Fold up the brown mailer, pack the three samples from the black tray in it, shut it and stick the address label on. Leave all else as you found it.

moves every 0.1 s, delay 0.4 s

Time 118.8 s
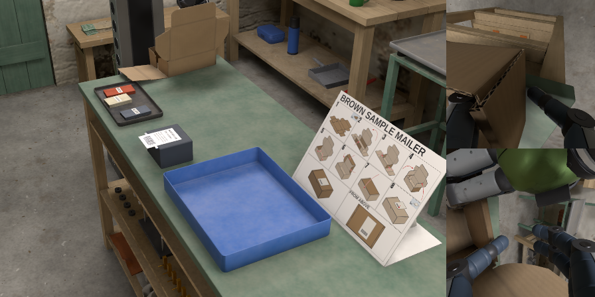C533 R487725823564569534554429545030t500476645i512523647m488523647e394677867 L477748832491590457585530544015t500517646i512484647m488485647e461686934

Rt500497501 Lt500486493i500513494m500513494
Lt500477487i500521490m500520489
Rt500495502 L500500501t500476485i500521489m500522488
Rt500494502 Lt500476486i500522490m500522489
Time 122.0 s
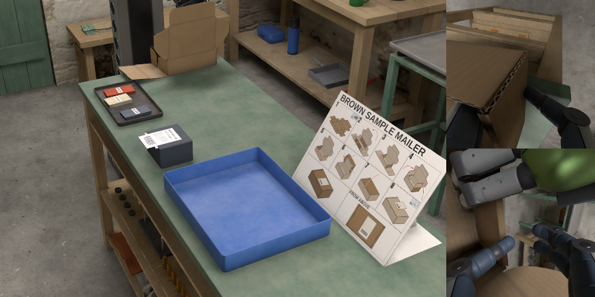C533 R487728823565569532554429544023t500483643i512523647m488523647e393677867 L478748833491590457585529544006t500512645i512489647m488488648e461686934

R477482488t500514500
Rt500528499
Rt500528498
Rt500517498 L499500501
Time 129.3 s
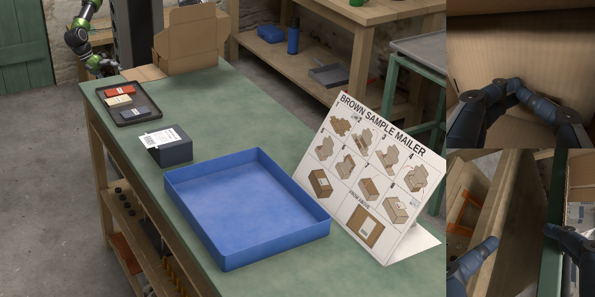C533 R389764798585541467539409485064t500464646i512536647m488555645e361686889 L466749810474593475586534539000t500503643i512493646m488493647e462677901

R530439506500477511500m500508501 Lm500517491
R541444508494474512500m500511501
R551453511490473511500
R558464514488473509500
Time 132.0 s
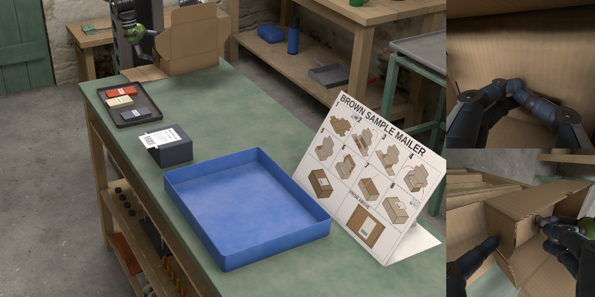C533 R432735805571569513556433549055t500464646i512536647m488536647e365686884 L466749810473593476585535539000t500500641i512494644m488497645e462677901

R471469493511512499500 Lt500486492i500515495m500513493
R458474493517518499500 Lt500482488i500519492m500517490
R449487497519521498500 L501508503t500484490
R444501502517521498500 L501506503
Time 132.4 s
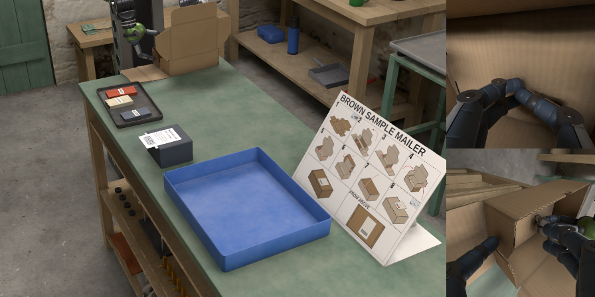C533 R431734804571569513557433547055t500464646i512536647m488536647e365686884 L466749810473593476585535539000t500501642i512494644m488496646e462677901

R443511507514520497500 L501505504m500515492
R443516510511518497500 L501504506t500485492i500518493m500516492
R446520511509518496500 L500505509
R449527511508517496500 L498505512t500491495i500513495m500511495
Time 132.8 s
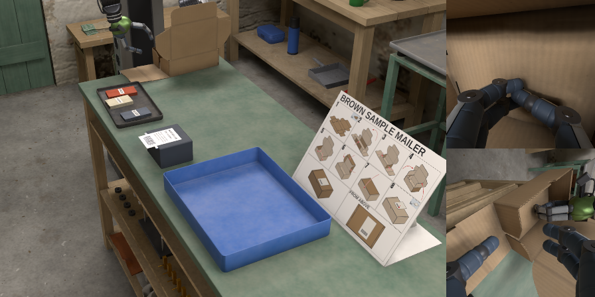C533 R417726802575566510563425522055t500464646i512536647m488536647e364686883 L466750810473593476585535539000t500497639i512495643m488498644e462677901

R455536510507516496500 L495505516t500496498i500509497m500506497
R462544509506515496500 L494506518t500502501i500503500m500501500
R471545507505513496500 L494506517t500507503i500498502m500496501
R478540505504511497500 L495506514t500507502
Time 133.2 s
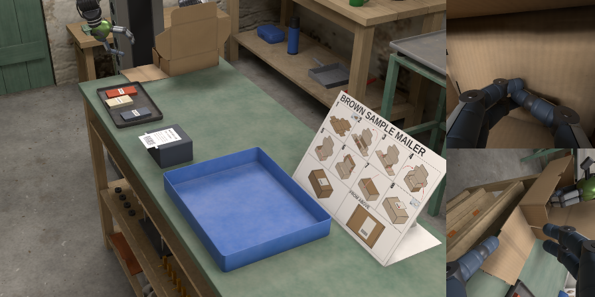C533 R398732804579562502562421499055t500464646i512536647m488536647e362686889 L466749810474593475585535539000t500497640i512496644m488498645e462677902

R485528504503508498500 L496507511t500506502m500497501
R492515502 L497509508
Lt500505502
L499509505
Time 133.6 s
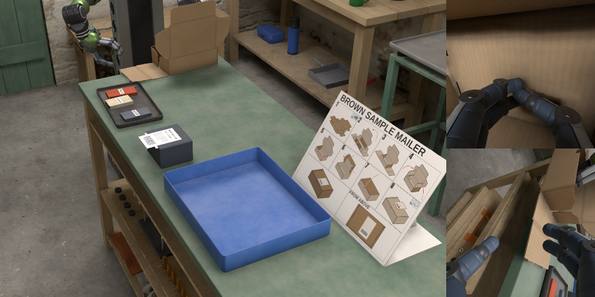C533 R386746806581558493556419483055t500464646i512536647m488536647e361686892 L465749814474593475585534539000t500500642i512495645m488496646e461679906

hold
Lt500495497i500506499m500506497
Lt500486492i500513495m500514493
Lt500481488i500518492m500518490
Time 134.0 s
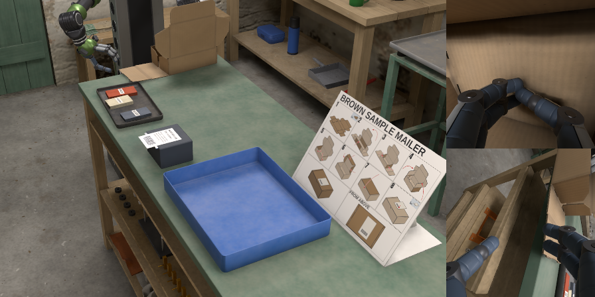C533 R383751807582557489554418478055t500464646i512536647m488536647e361686892 L464749815474593475585535539000t500503642i512495644m488495646e461680907

R501502500499500499500
R502516499497501496500 L500507507t500484491
R503531497494503492500 L499506509
R505545496492505490500 L498506511
R507548494491506490500 L497506513t500485491m500516491
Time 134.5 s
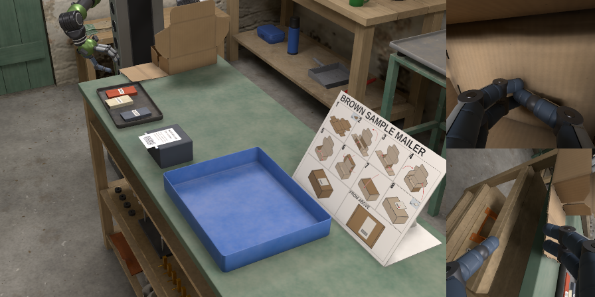C533 R383751807582557489554419478055t500464646i512536647m488536647e361686892 L463749815474593475585535539000t500499640i512496643m488498645e461679907

R512539488492505493500 L498509511t500488492i500515494m500514492
R516525481493503496500 L499511508t500493496i500510497m500509496
R520510474494501499500 Lt500499500i500505500m500504499
R521501473495500500500 Lt500505502i500500502m500499500
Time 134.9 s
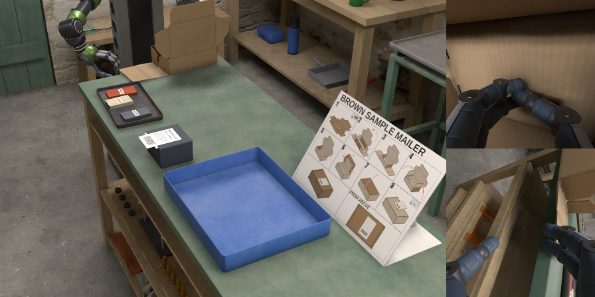C533 R384759805585550485547414481055t500464646i512536647m488536647e361686890 L463749815474593475585535539000t500498640i512496643m488498645e461680908

R516492480 Lt500507503i500497503m500497501
R509485490 L499512506
R503476497499501502500
R500468500499501503500 Lt500500501i500501502m500501500
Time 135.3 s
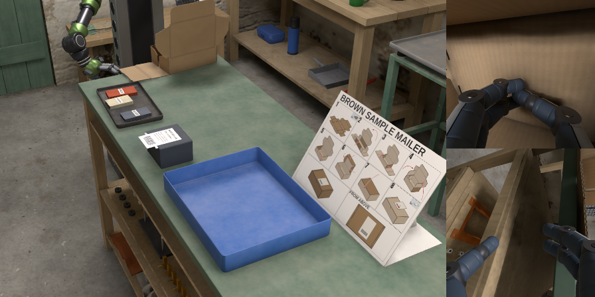C533 R388770800588542478540409487055t500464646i512536647m488536647e359686883 L463749816474593475585535539000t500499640i512496643m488497645e461680909

R501459501501499505500m500502500 Lt500491495i500509498m500509495
R503453503504497506500m500503500 Lt500482489i500516494m500516491
R510446505506490508500m500502500 Li500517493m500517490
R518441507505484509500 Li500516494m500516491
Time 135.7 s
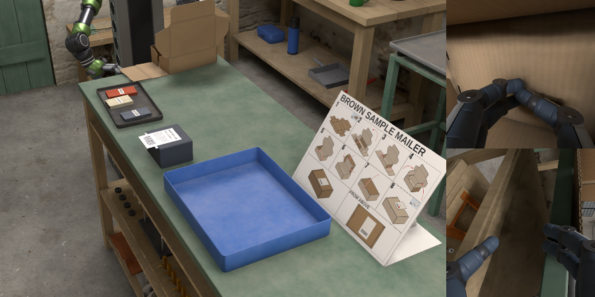C533 R392766795588542476541409490054t500464646i512536647m488534646e360686882 L463750816474593475585535539000t500502641i512495643m488496645e461680909

R529440509499478510500 L500511507
R540444512493474510500
R550454516489473509500 Lt500485492i500516495m500516492
R558465518487473508500i500502500
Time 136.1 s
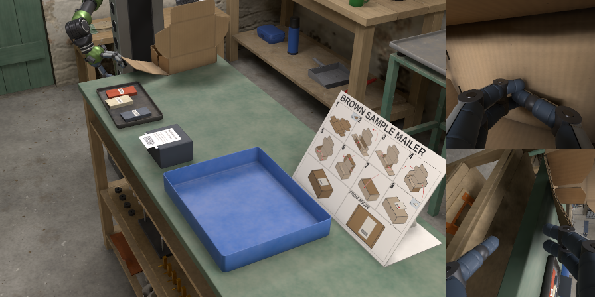C533 R393751795585549480547413488055t500463646i512535647m488536646e361686887 L463750816474593475585535539000t500498639i512497642m488498644e461680909

R561480519487474506500 Lt500490495i500512497m500512495
R560492518487476504500 Lt500496498i500507499m500507497
R551504515488477502500i500502500 Lt500502501i500502501m500502499
R540512510489479502500i500502500 Lt500508503i500497503m500497501
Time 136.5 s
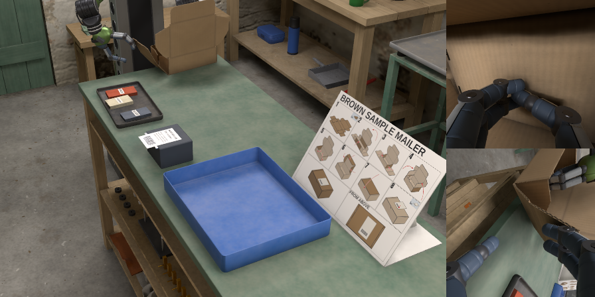C533 R404733799581559500559419507055t500464646i512535647m488536646e362686886 L462750816474593475585535539000t500497639i512497642m488498644e461680909

R528517505489482502500
R520519502490486503500i500504500 Lm500497501
R511515501493491503500i500504501 Lt500505502
Lt500501501i500501502m500501500
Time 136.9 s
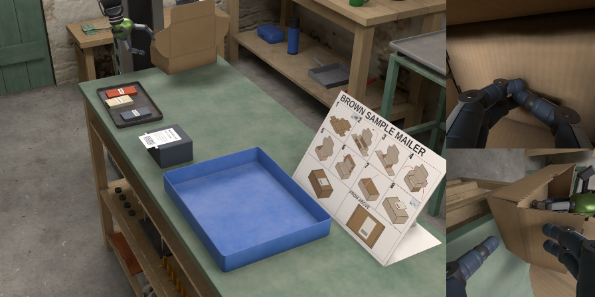C533 R423729805575565514557426535054t500464646i512534646m488536646e364686886 L463750816474593475585535539000t500499641i512496643m488497645e461680909

R502503500 Lt500491495i500509498m500509495
Lt500483489i500516494m500516491
Ri500498500 Lt500483490i500517494m500517491
Lt500485491
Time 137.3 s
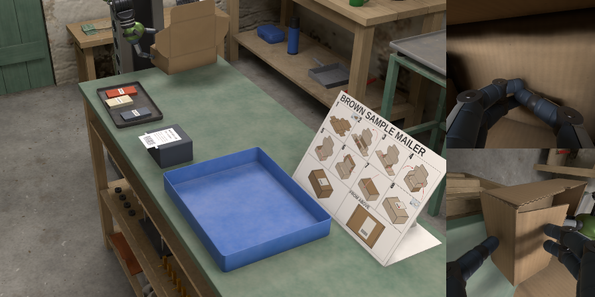C533 R431734807570568520551432553056t500464646i512537646m488536646e365686884 L463750816474593475585535539000t500501641i512495643m488496645e461680909

R502502503498500502500t500505500i500500499m500492500
R504507509496499506500i500499500m500490500
R505509511494499509500t500505500m500495500 Lt500485492i500516494
R504509508494500509500t500506500i500500501m500495500 Lt500491495i500512497m500511495
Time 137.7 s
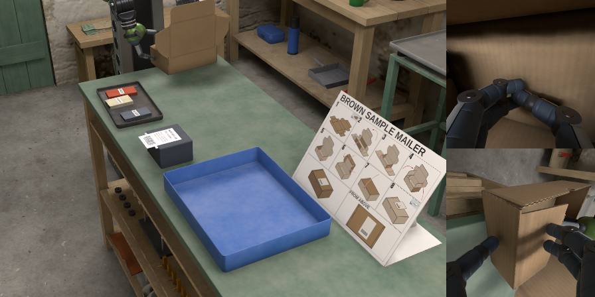C533 R431735807570569520551433554057t500464646i512540647m488536646e366686884 L463750816474593475585535539000t500497639i512496642m488498644e461680909

R503506504494501508500t500506499i500496500 Lt500496498i500507499m500506497
R502505503495502508500m500496499 Lt500502501i500502502m500501500
R502505502496502508500 Lt500508504i500497504m500496502
R502505502496503507500t500504499 Lt500507503
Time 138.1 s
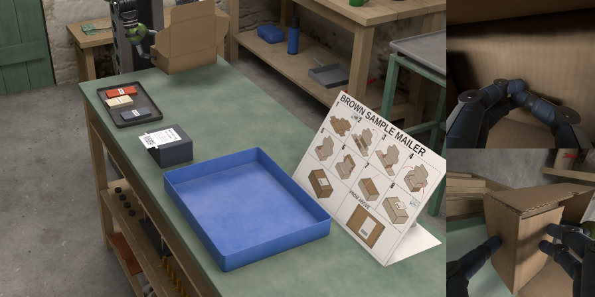C533 R432737808566573518554438557050t500467646i512539647m488530647e365686885 L463750816474593475585535539000t500497640i512497642m488498644e461680909

R502504501496503507500 Li500497503
R503504502495503507500 Lt500506502i500497503
R503503501496502506500m500498500 Lm500496501
Rt500504500i500497500m500496500 Lt500506502
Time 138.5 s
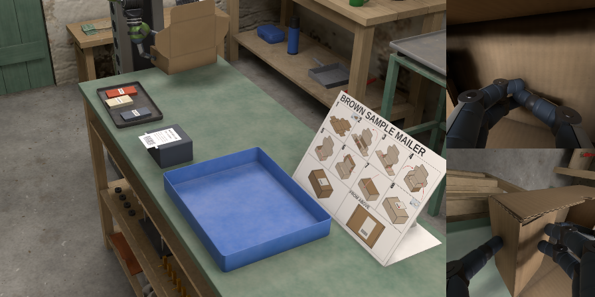C533 R432738809559580512560447560046t500470645i512537647m488528646e365686887 L463750816474593475585535539000t500500641i512496643m488498645e461680909

Li500497503
hold
Li500496504
hold
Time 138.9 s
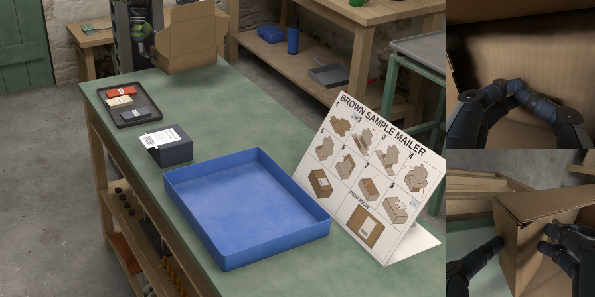C533 R432739809553585506566455561043t500471645i512536646m488528646e365686887 L463750816474593475585535539000t500501641i512496643m488497645e461680909

R502502501500500501500 Lt500507503m500495502
R502506501498501503500 Lt500511503i500491504m500491502
R502510501496502505500 L499510506t500520504i500483505m500482503
R502513500494503506500 L499504504t500526504i500478505m500479503
R502514500493503507500 L500495502t500527504i500476505m500484501
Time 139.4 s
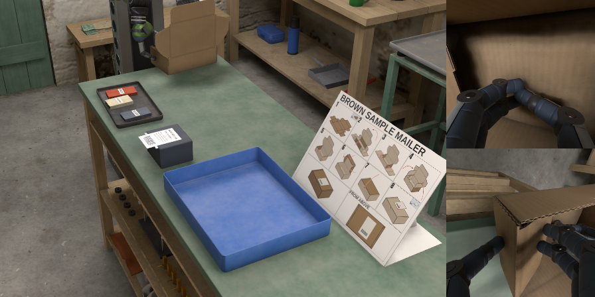C533 R432739809552585505566456561042t500472645i512535647m488527646e365686887 L463750816474593475585535539000t500502641i512495643m488497645e461680909

R501515499493503507500 L501479501t500528506i500482503m500491500
R500514499493503507500t500504500i500497500m500494500 L500463499499499501500t500525506i500495500m500497499
R500513499494503506500t500504499i500496499m500493499 L489451490494498508500t500517504i500501499m500500499
R499511499494503505500t500505499i500495499m500492499 L476445480488496517500t500499501
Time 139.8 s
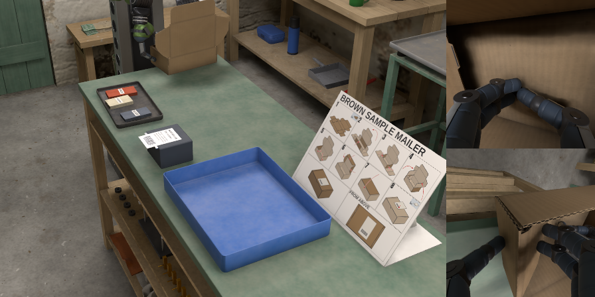C533 R432741808548588500569462561040t500473645i512534647m488527646e366686887 L463750817474593475585535539003t500506639i512487645m488483648e461680909

R498509499495502504500t500506499i500495499m500491498 L464446473484495523500t500493500i500503500
R498508499496502504500t500506499i500495500 L459451468484495525500t500491499i500502500m500501500
Rt500506499i500495500m500492499 L452464463487496522500t500494499i500502500
Rt500506499i500495500m500491499 L449480460492498517500
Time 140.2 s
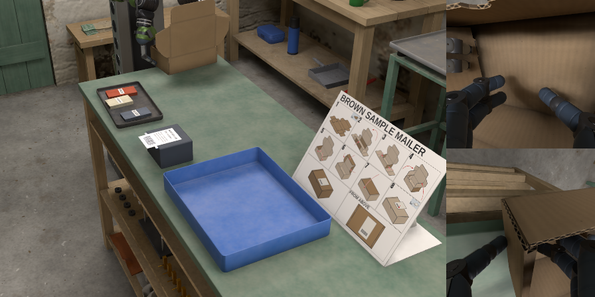C533 R433746807541591492574472561036t500476645i512532646m488525646e366686888 L462740815472592474584537539043t500534646i512473647m488475647e461681910

Rt500507498i500495499m500490498 L455498466496499511500t500498500
Rt500508498i500494499m500488497 L468512476498500507500t500498501i500501500m500501500
Rt500509497i500494498m500487496 L483518488
Rt500510497i500493498m500486496 L493516495t500499500
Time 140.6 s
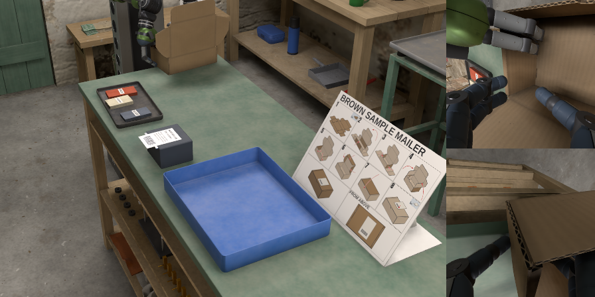C533 R432748807537592487576478561026t500480644i512527646m488521645e366686888 L449724805452577457569563535034t500527645i512475647m488476647e461680908

Ri500492498m500485496 L498510499i500501500
Rt500511497 L500505501
L500502501
Rt500513496i500492498m500485496
